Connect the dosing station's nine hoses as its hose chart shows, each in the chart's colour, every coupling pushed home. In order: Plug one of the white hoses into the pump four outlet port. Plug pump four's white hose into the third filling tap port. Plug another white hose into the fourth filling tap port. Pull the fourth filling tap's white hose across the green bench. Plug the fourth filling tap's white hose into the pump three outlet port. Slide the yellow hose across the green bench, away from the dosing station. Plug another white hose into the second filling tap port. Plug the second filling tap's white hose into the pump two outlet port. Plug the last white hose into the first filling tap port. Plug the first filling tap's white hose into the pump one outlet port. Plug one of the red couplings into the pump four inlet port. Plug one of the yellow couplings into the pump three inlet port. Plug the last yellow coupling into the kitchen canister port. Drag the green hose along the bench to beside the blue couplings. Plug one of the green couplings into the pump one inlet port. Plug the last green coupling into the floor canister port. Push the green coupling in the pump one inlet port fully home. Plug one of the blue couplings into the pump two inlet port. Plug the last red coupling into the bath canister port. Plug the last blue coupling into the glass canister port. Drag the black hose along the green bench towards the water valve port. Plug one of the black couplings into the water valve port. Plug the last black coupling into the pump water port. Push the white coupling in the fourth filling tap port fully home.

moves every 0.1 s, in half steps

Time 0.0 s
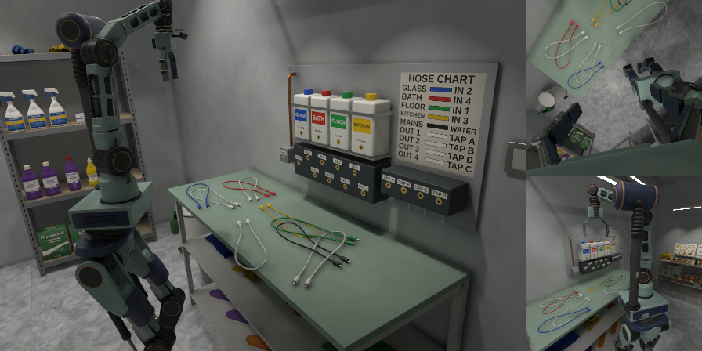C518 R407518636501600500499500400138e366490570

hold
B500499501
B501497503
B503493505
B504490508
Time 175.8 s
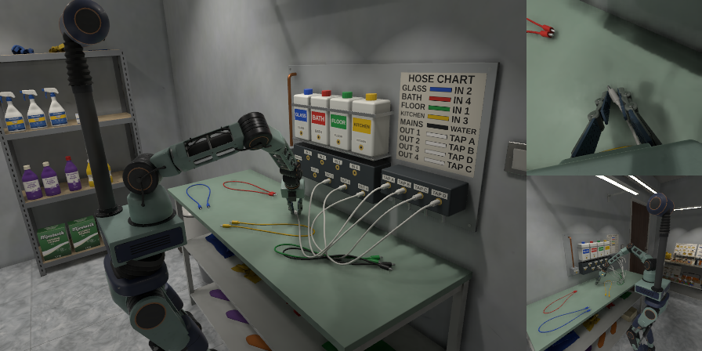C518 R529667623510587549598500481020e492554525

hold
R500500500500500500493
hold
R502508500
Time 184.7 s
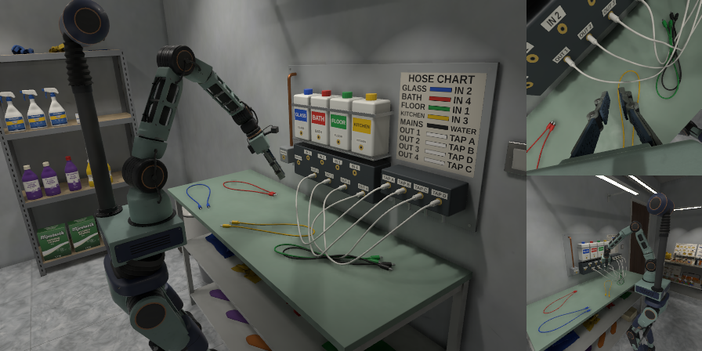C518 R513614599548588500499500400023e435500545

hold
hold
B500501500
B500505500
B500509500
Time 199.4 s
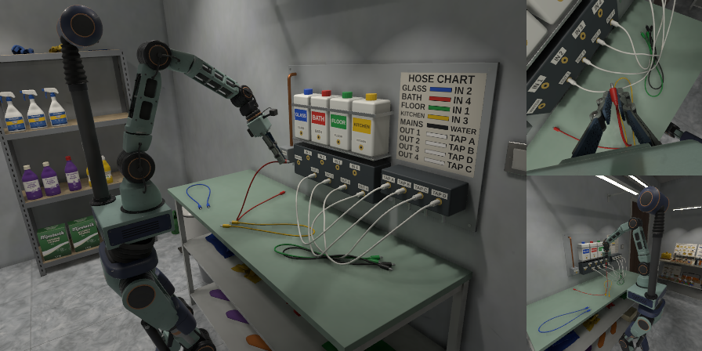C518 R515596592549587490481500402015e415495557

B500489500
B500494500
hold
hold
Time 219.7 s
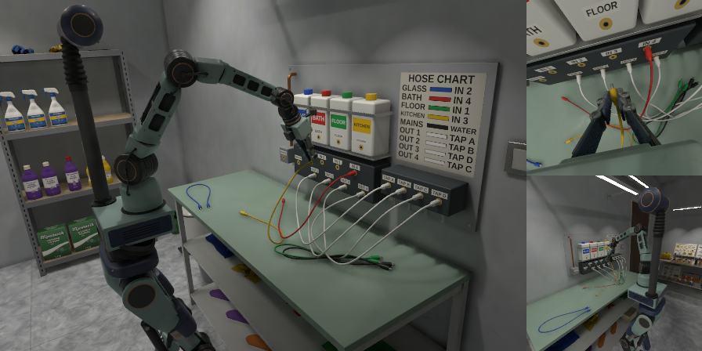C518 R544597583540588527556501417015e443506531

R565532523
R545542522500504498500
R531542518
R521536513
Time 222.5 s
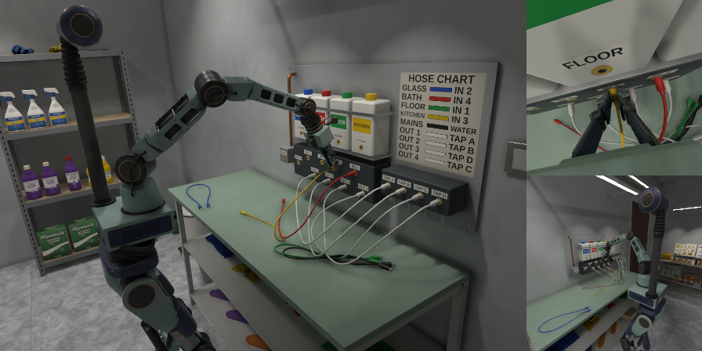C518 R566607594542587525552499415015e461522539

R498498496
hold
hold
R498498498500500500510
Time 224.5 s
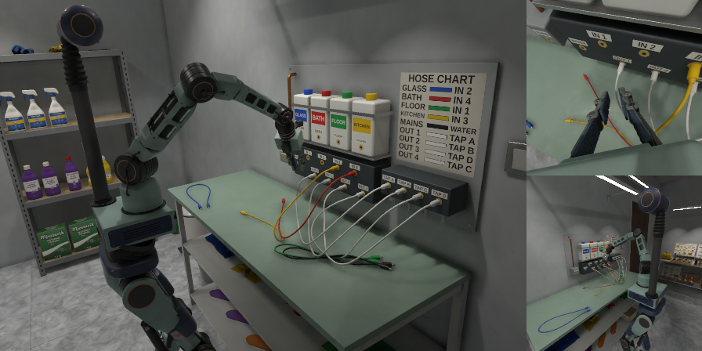C518 R530612610522586547591499459023e454516526

R443534529504464500500
R443534527502464500500
R443532527502464500500e527536477
R443534527502464502500
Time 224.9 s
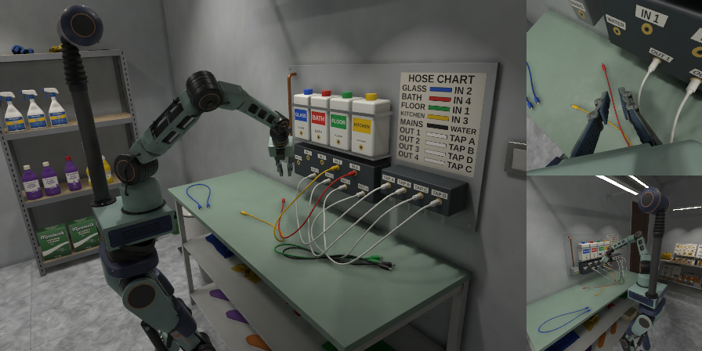C518 R518620616508585552599499486023e458522520

R443534523502464502500
R443534523502464500500
R441536523502464500500
R441538523502464500500
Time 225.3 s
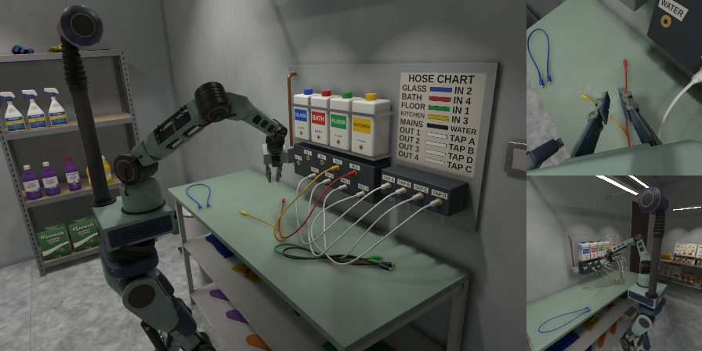C518 R505628621493584554599500513023e464530518

R443538521502464500500
R443536519502464502500
R443538517502464502500
R443540517502464502500
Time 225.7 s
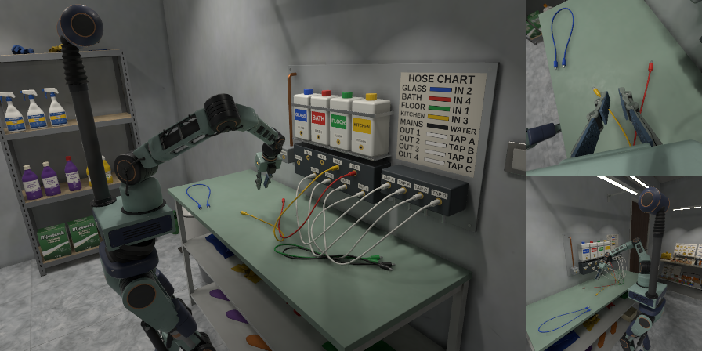C518 R492636626478583551592500540023e470539520

R443540515502464500500
R445540515502464500500
R447544513502464502500
R452544510500468502500
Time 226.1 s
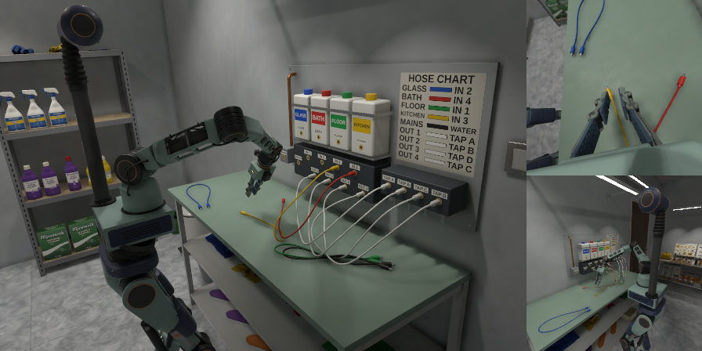C518 R480646629464582544577500563023e475548524

R458542506500470500500
R466540506500478500500
R480538503500490500500
R490528501500496500500
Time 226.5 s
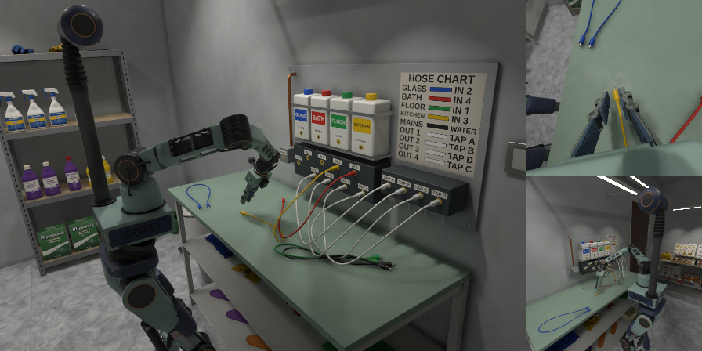C518 R474654629458582539568500573023e478555529

R496514500
hold
hold
hold
R494518506
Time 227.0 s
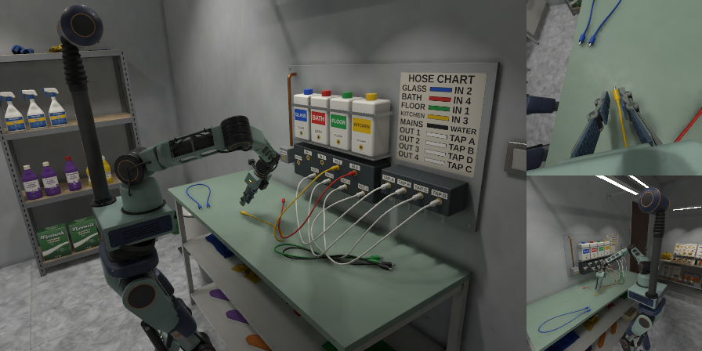C518 R474655630458582539568500574023e478556529

R491538510502498500500
R492544508
R496542504
R498534502
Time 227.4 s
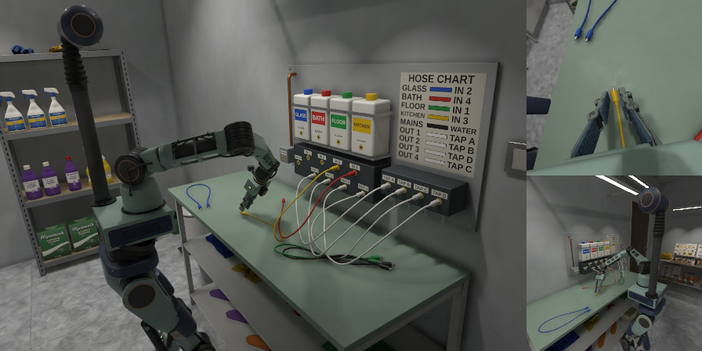C518 R472664631458582539567499574023e480562532

R500526500
R502512500
R500504500
hold
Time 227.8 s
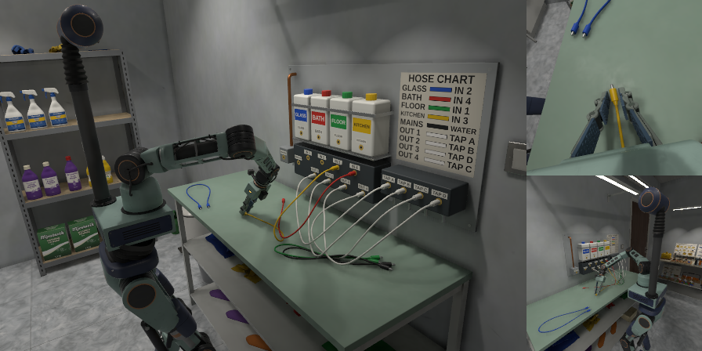C518 R472667631458582539567499574023e480564532

R500500500500500500492
hold
hold
hold
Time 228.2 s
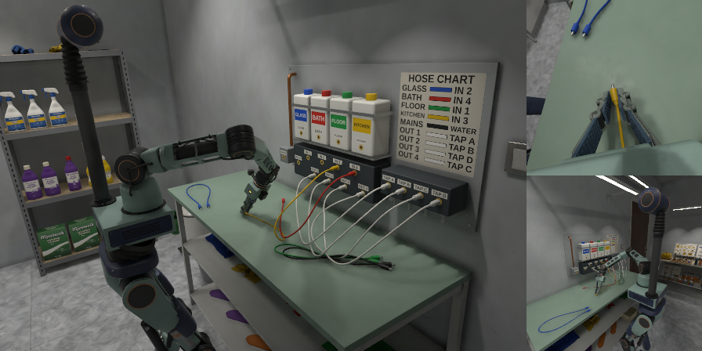C518 R472667631458582539567499574016e481564532

R500506500
R500518500
R500522500
R500516500
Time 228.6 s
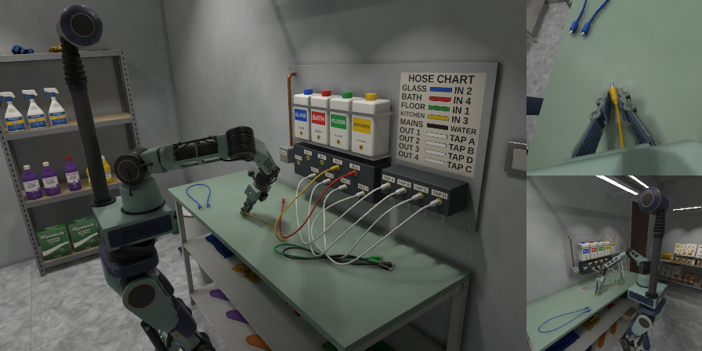C518 R472669631457582539567499574016e481565533

R500514500498500500492
R500514500498500500492
R500514500500500500492
hold
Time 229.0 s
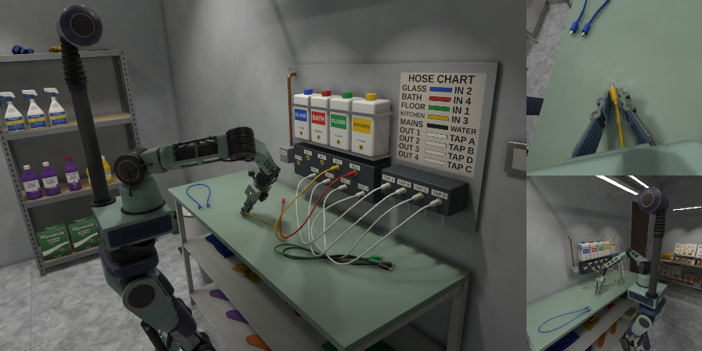C518 R472669631457581539567500574015e481566533

hold
hold
R486490501498500498500e498488496
R470468502
R440456499
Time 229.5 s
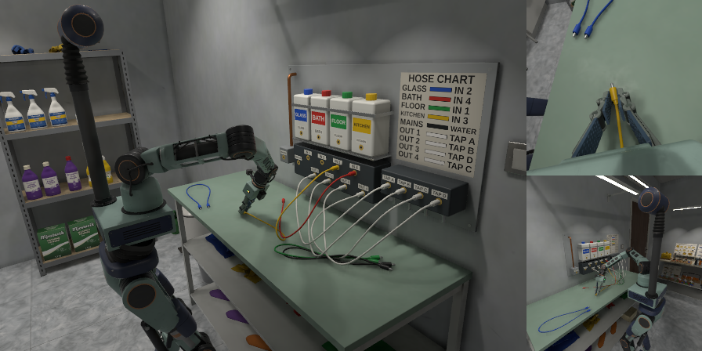C518 R469666632458582539567500574015e480563532

R417462490498498500500
R409468473498502500500
R416468452500508500500
R434464431500516500500
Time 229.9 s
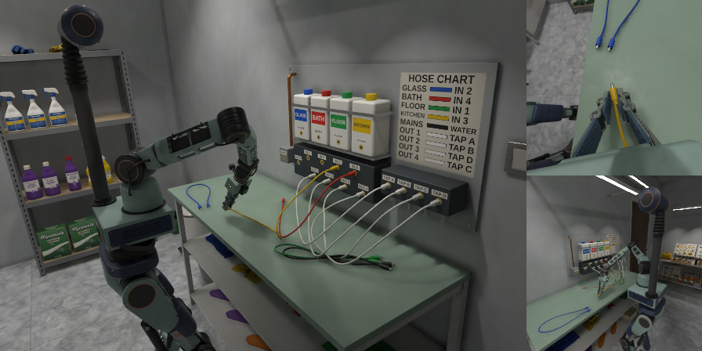C518 R451658626460583539569499572015e475548528

R458460422500524502500
R490448428500530504500
R517434439500534502500
R529426446498534502500
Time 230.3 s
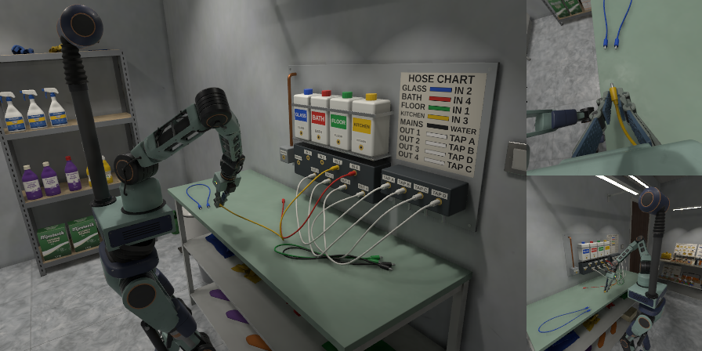C518 R447646611470583548584499555015e462531511

R534424452498536502500
R536420454500536502500
R536420454502536502500
R538418452502536502500
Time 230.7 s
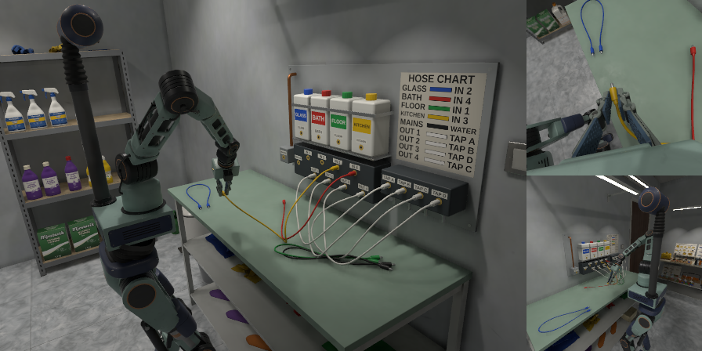C518 R455629600484583554595499530015e442518496

R538418452500536502500
R542420452500536500500
R544422450502536500500
R547424448502536502500
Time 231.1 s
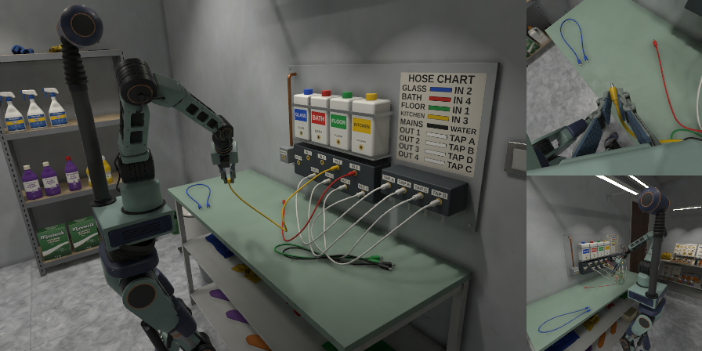C518 R463612589499583556600499502015e418510488

R551426443502536502500
R559428443500536500500
R563430445500534500500
R570432448500534500500
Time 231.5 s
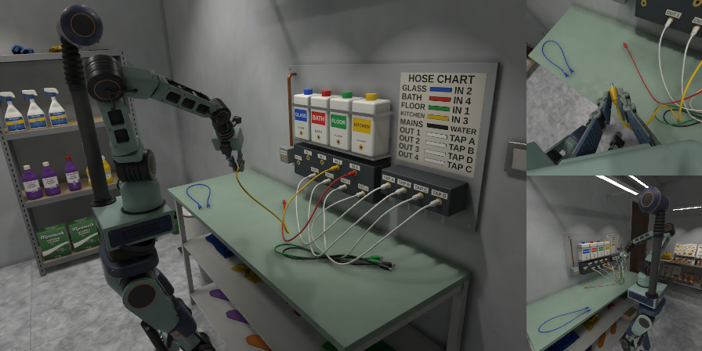C518 R475596576514583554597500475015e401507487

R574436448500534500500
R576438450500532500500
R578442454500530498500
R582448456500530498500
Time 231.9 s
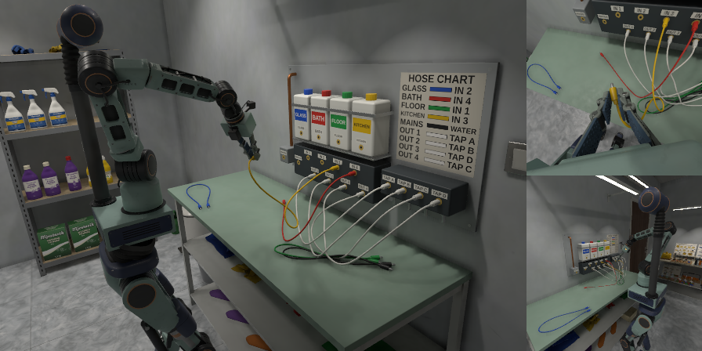C518 R491583565527583550588500453015e396504491

R586450458500532500500
R588456462500530500500
R592464465500528498500
R599474469500528498500
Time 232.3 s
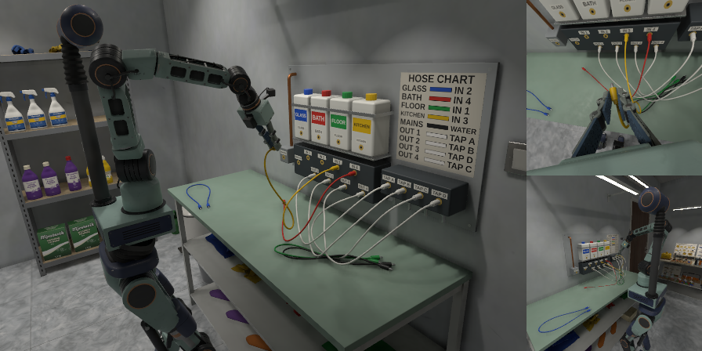C518 R510573556536583543575501434015e402500499

R603484475500526498500
R605492485498524498500
R608496493498522498500
R608500501500518498500
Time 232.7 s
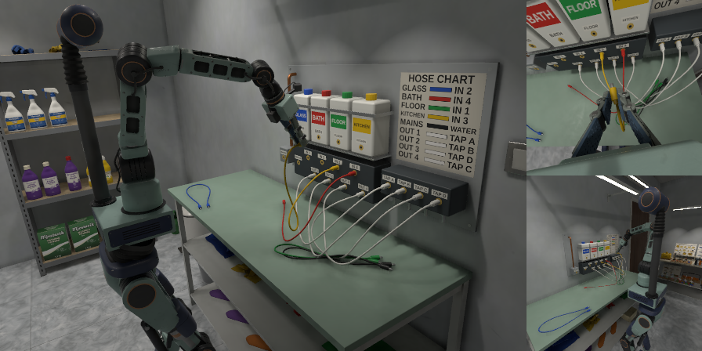C518 R533571552543583535563501422015e419501505

R606502507500516498500
R607504513500516496500
R605504521500514496500
R597508525500510498500
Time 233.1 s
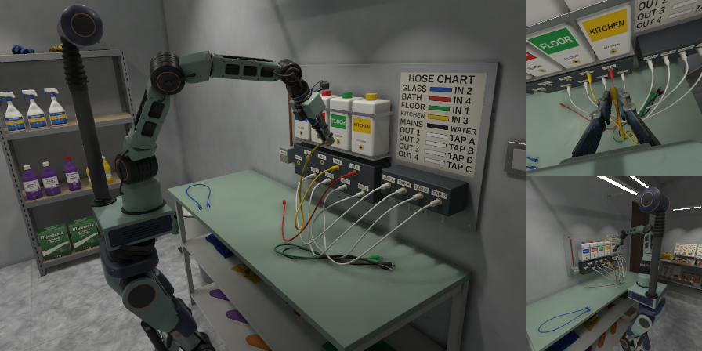C518 R556571555547583531554501416015e438508510

R590516530500506498500e583552528
R570530531e567548523
R549542526500502498500e547536518
R531542520e531526512
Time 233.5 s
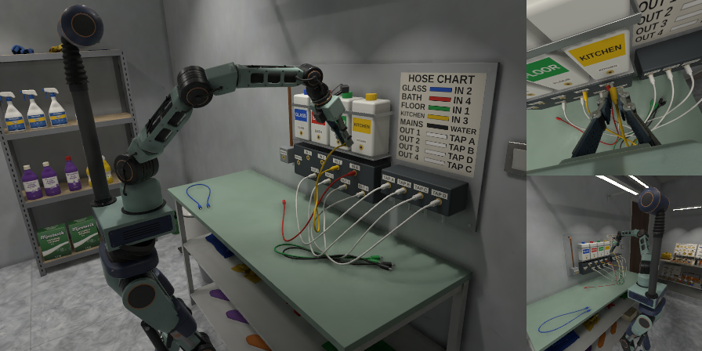C518 R571576560548583529551500414015e454519515

R521538513e520518507
R510524507e510510501
Re504502500
hold
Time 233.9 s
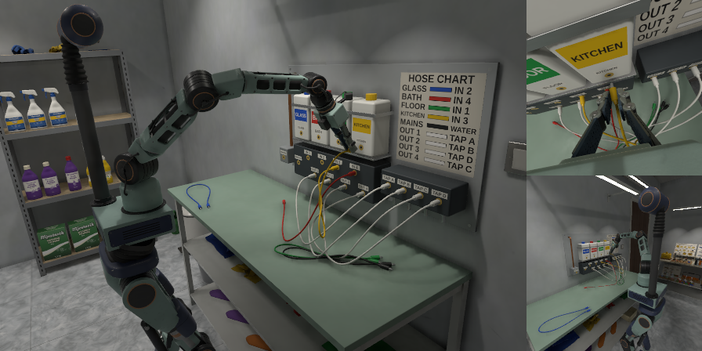C518 R574582562549582529551500414015e456521516

hold
hold
hold
hold
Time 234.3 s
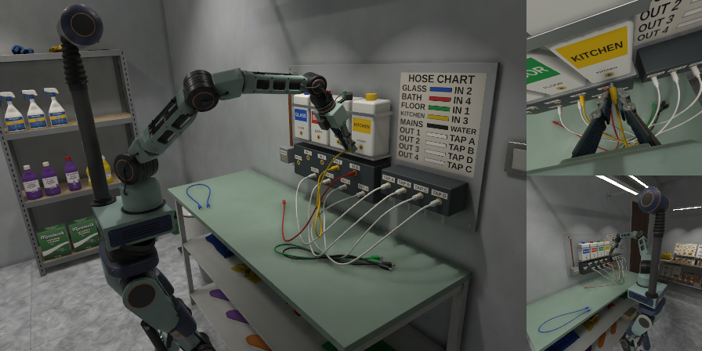C518 R574582562548582529551500414015e456521516

hold
hold
hold
hold
